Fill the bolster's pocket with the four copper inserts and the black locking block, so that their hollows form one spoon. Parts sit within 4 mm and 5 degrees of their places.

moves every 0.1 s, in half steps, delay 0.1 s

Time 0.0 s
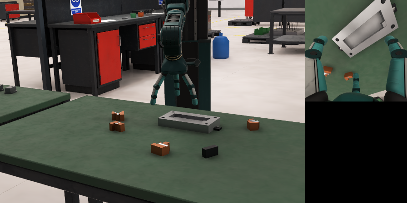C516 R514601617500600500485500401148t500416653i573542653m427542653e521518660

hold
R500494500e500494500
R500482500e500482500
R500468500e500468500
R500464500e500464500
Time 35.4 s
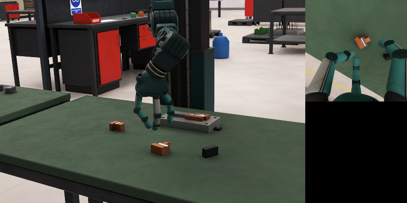C516 R495602547500600500597500474048t500486652i560534653m488507652e507534609

hold
hold
hold
hold
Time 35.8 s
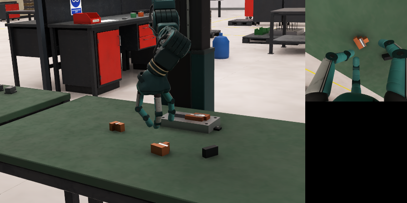C516 R496601549500600500597500474048t500486652i560534653m488507652e507534609

R498504499
R502514501e500514500
R502530504e500532500
R502540501e500544500
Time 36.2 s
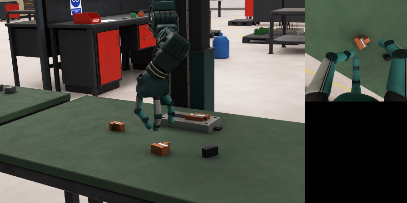C516 R496605549500600500597500474048t500486652i560534653m488507652e507537609

R498538499e500542500
R498528496e500530500
hold
hold
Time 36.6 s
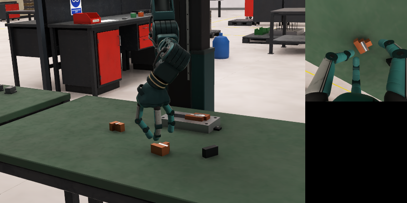C516 R496611548500600500597500474048t500486652i560534653m488507652e507543609

hold
hold
hold
R500502500t500506500
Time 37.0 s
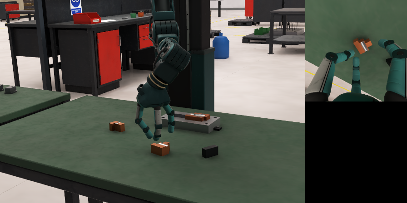C516 R496610548500600500597500474048t500486652i560534653m488507652e507543609

hold
hold
hold
hold
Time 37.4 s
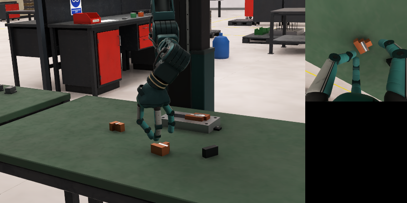C516 R496611548500600500597500474044t500492652i560534653m488507652e507543609

hold
hold
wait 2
R502516497
R501530494
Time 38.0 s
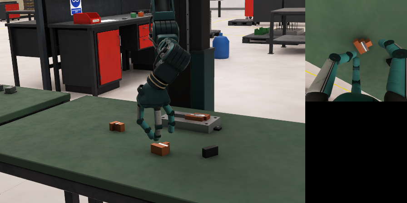C516 R496612548500600500597500474044t500492652i560534653m488507652e507543609

R501536494500498500500
R500532496
R500526500
R499518502
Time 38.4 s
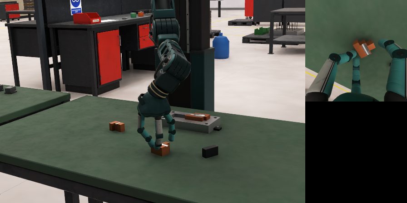C516 R496618547500600500597500475044t500492652i560534653m488507652e508541606

R500510500
hold
hold
hold
Ri483490500m505497500
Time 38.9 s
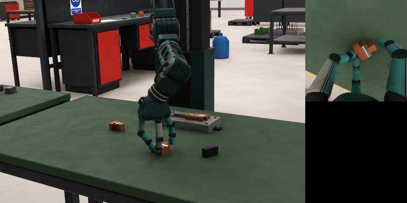C516 R496620547500600500597500475044t500492652i560534653m488507652e508541605

Ri479488501
Ri479488500m504498500
Ri480488498
Ri480488498m503498500
Rm505497499
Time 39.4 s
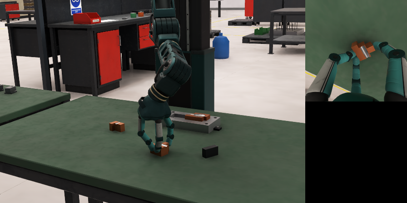C516 R496620548500600500597500475033t500491653i547527654m491505653e508541605

Rt500503499m506496498
Rt500504499m507496497
Rt500505498m508496495
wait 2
R500492500
R498482499
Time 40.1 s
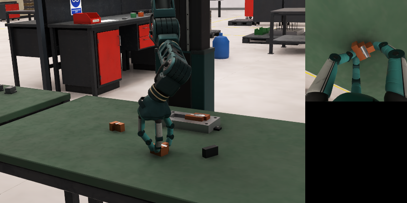C516 R496620548500600500597500475032t500491653i547527654m492505653e508541605

R500460488494502499500
R502442480487506499500
R506422483476520497500
R511418490467538492500
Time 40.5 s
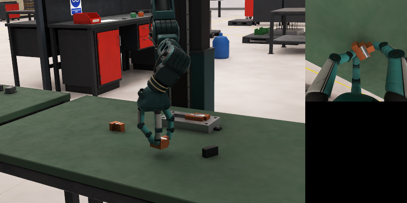C516 R497609544500600491595497469032t500491653i547527654m492505653e507544610

R515434495462552486500
R519458495462556482500
R522474495462556477500
R525482494463556473500
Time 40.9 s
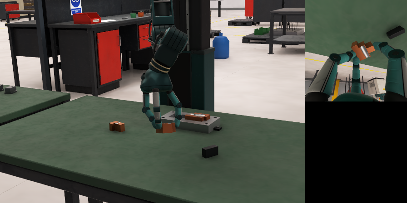C516 R501599542503593463576474440032t500491653i547527654m492504653e506549618

R527486498465556469500
R530488504469556465500
R533488515476556462500
R536492526481556458500
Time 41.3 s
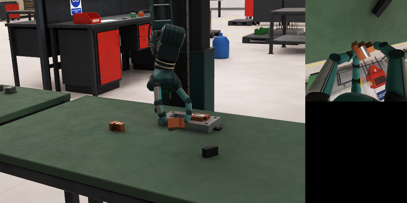C516 R506596542504583444544448427032t500491653i547527654m492504653e506552625

R537494539489556456500
R537496548497556454500
R535498554502556454500
R536500561506556455500
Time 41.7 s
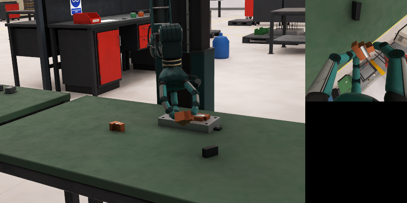C516 R514595550504578437495437422032t500491653i547527654m492504653e505556635

R533502569514556457500
R529504576522556460500
R525506583529556464500
R522508588533556468500
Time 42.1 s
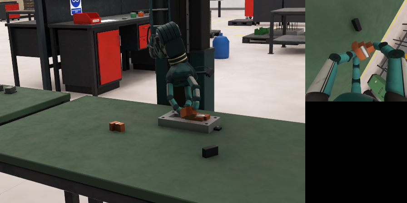C516 R521597567503585447443458430032t500491653i547527654m492504653e504558648

R519510593535556472500
R515512595539556477500
R511514595542558481500
R508514591541556485500
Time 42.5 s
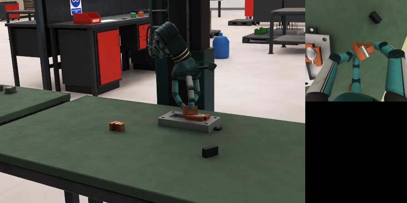C516 R524600587501596472413487452032t500491653i547527654m492504653e503559658

R503516584538550490500
R501514573534542494500
R498514557526530499500
R500512539519518500500
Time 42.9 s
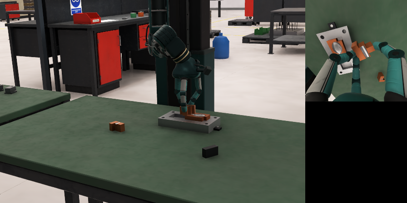C516 R524603603500600495402499479032t500491653i547527654m492504653e503558666

R499508521511508502500
R500502507
hold
hold
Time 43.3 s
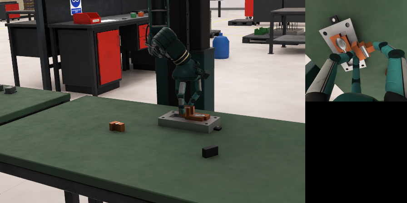C516 R524604605500600500402500483032t500491653i547527654m492504653e502558667

B499500499
B491500489
R499498502 B476501472
B461502454
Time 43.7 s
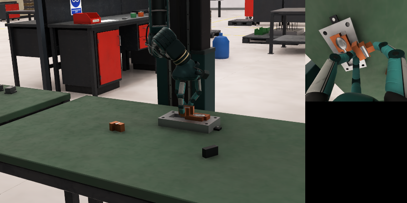C516 R524605606500600501401500484032t500491653i547527654m492504653e503558668

B452502444
R505494510497502501500 B453502445
B461502454
R497500493 B477501472
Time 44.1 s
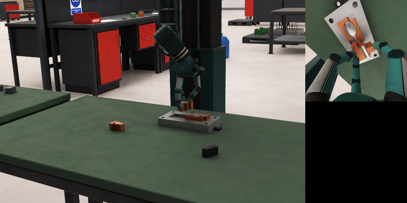C516 R525604624499600499400499502032t500491653i547527654m492504653e515558687

hold
R493502489
R495500492501498498500
hold
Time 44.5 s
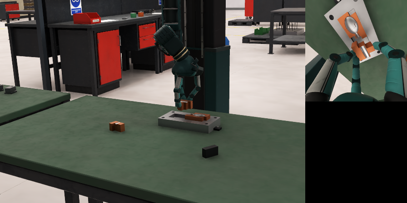C516 R524605623500600500400500503032t500491653i547527654m492504653e516558689

hold
hold
hold
hold
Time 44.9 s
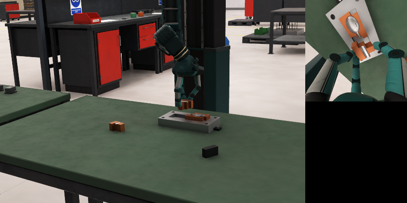C516 R525604624500600500400500502032t500491653i547527654m492504653e516558689

hold
hold
hold
R501502503500500500500
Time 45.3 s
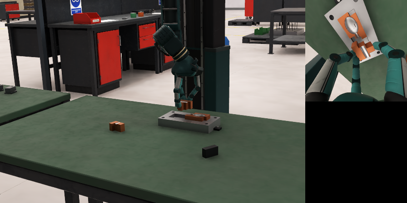C516 R525604624500600500400500502032t500491653i547527654m492504653e516558689

R500508500503500499500
R498510499505500499500
R498508496505498499500
R498508499504498498500
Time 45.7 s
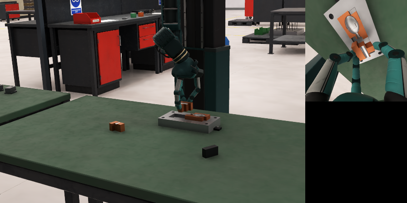C516 R525607624501600503400501502032t500491653i547527654m492504653e516558687

R498510499504500498500
R499510502504500498500
R498510499504500498500
R498510499504498498500
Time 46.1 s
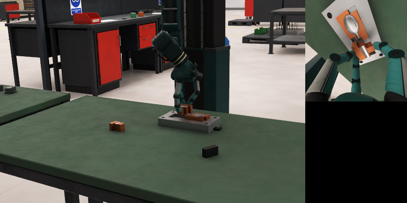C516 R525609624503600506400503501032t500491653i547527654m492504653e516558686

R498510499
R500508500502500501500
R498506499
R498504496
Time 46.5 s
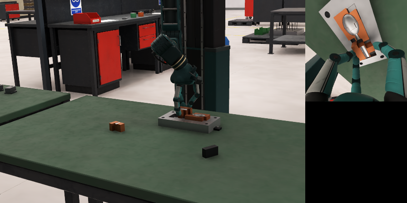C516 R524611624503600508400503501032t500491653i547527654m492504653e515558684

R499504497495500501500
R500506500489500507500
R502510501485500510500t500501499m501499499
R503512502
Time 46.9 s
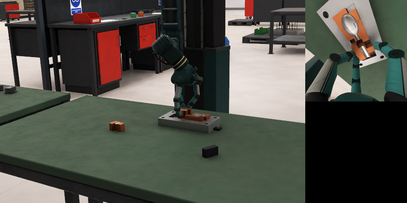C516 R524612624499600502400499501032t500491653i547527654m492505653e516558688

R502512501t500502498m503498498
R502510501t500503498m504498497
R504506500t500504498m505497497
R507502500t500505498m506496496
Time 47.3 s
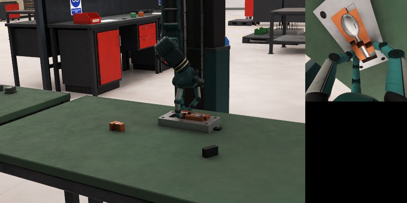C516 R525615624499600501400499501032t500491652i547527654m492505653e516558689

R509500496
R510498495
R510498495
R510498495
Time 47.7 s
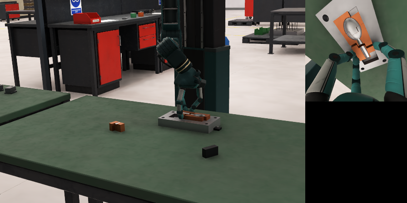C516 R527615623498600501400498501032t500491652i547527654m492505652e515558689

R508498495
R502498497
hold
hold
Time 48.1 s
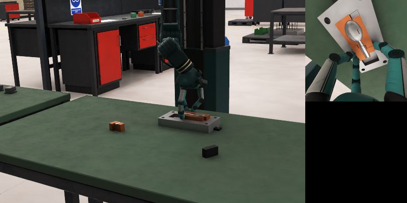C516 R527615623499600501400499501032t500491652i547527654m492505652e515558688

Rt500491500i513507500m495503500
Rt500487499i517510498m492505500
Rt500488498i521512496m491505499
R500502500t500496500i511506498m494503500
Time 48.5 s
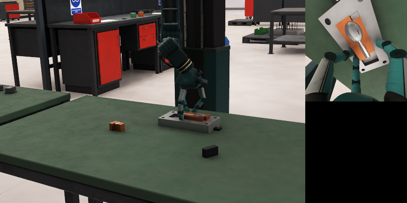C516 R528615622499600500400499501056t500480651i562536653m486508652e515558688

Rt500504501i499500500m501500501
Rt500506502i494497501m504498501
Rt500505501
hold
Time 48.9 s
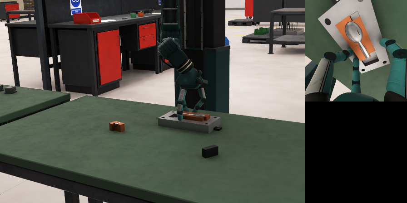C516 R528615622499600500400499501051t500485653i561535653m487508653e515558688

hold
hold
R501488503
R501476503
R500458496500506500500
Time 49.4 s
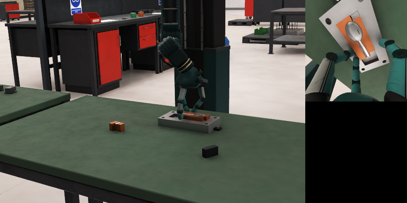C516 R528613622499600500400499501049t500486653i561535653m488507653e515558688

R498450485500516500500
R489462463500536500500
R481484447500556500500
R472498441500566500500
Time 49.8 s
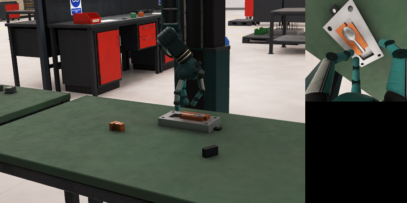C516 R526606616499600501403499525049t500486653i561535653m488507653e515558685

R469500447500568500500
R464500451498568499500
R460498455497570501500
R455500459499568502500
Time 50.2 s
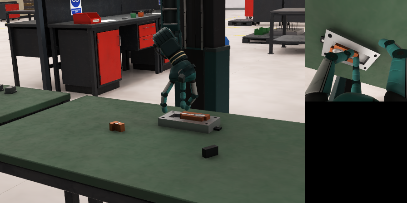C516 R519606605500600501426499567049t500486653i561535653m488507653e515559681

R453500462499568502500
R448500466497568501500
R448500471497566501500
R451500477499560502500
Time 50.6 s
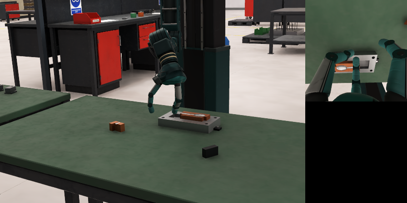C516 R510606599500600501460500592049t500486653i561535653m488507653e514559679

R458500484499552502500
R468504490499538502500
R478506494499524502500
R488506497500512500500
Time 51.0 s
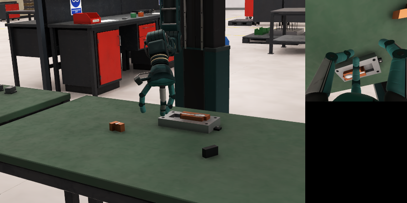C516 R501607596500600500494500600049t500486653i561535653m488507653e514559677

R496502500
hold
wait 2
B500500499
B501500490
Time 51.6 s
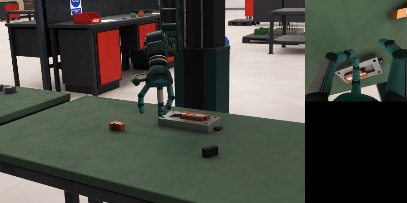C516 R501607595500600500496500600049t500486653i561535653m488507653e514559677

B504500474
B507500454
R496500500 B509500439
R496502500500502500500 B510499430
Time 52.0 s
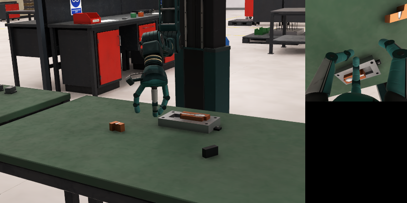C516 R492607597500600500504500600049t500486653i561535653m488507653e511559677

R497500501 B510499430
B509499436
B507500450
B505500469
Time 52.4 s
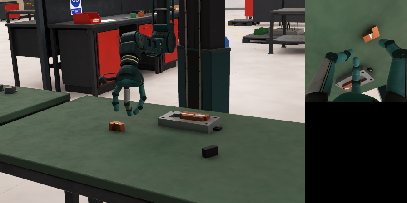C516 R473607602500600500521500598049t500486653i561535653m488507653e507559678

hold
R504500498500498500500
hold
hold
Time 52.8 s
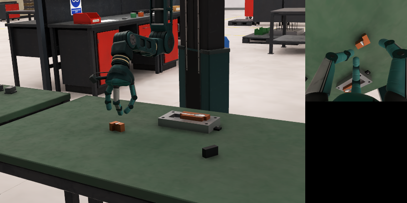C516 R468607604500600500526500597049t500486653i561535653m488507653e505559678

hold
R497500501
hold
hold
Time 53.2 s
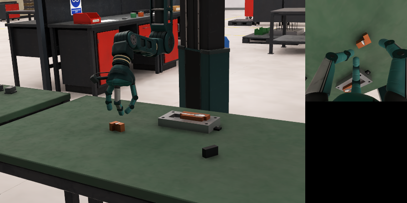C516 R468607604500600500525500597049t500486653i561535653m488507653e505559678

hold
Rt500506500
hold
hold
hold
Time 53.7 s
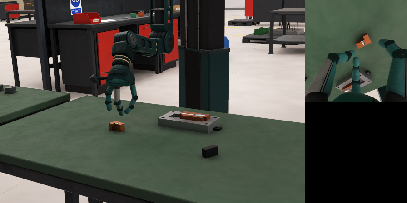C516 R468607604500600500525500597046t500491653i561535653m488507653e505559678

hold
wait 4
R500514500
R500530500
R501540498
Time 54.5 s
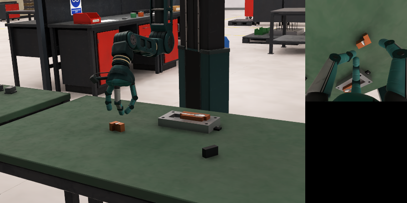C516 R468609604500600500525500597045t500492653i561535653m488507653e505559678

R501542498
R501536498
R500530500
R500522500
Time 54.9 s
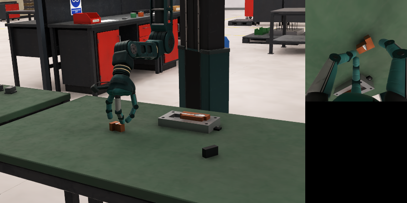C516 R468616604500600500525500597045t500492653i561535653m488507653e505559678

R499518502
hold
hold
R500500500
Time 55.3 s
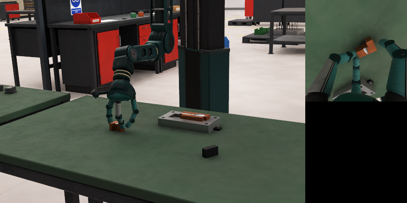C516 R468620604500600500525500597045t500492653i561535653m488507653e505559678

hold
Ri491495500m505497500
Ri479488501
Ri479488501
Ri480488499
Ri480488497m503499499
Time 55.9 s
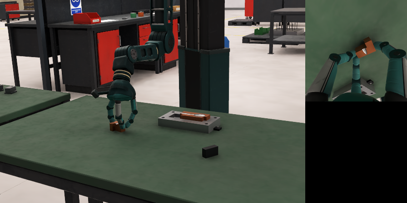C516 R468620604500600500525500597033t500491653i548528654m491505653e505559678

Rt500502499m504498499
Rt500503498i480489498m506497498
Rt500504498m507496497
Rt500505497m508496496
Rt500506497m508495495
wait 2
R500492500
R501480498
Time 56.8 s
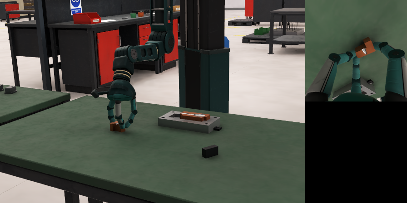C516 R468620604500600500525500597032t500491652i547527654m492504653e505559678

R504458498500498500500
R513438498500490500500
R537428497500468500500
R564434494502444501500
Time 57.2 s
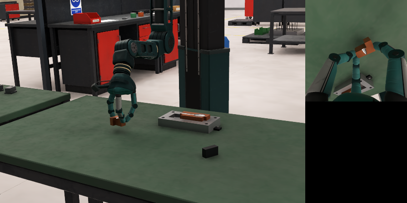C516 R470610603500600500520500598032t500491652i547527654m492504653e505559679

R579458496502430501500
R583484501500426500500
R583498510501426498500
R581500516501426498500
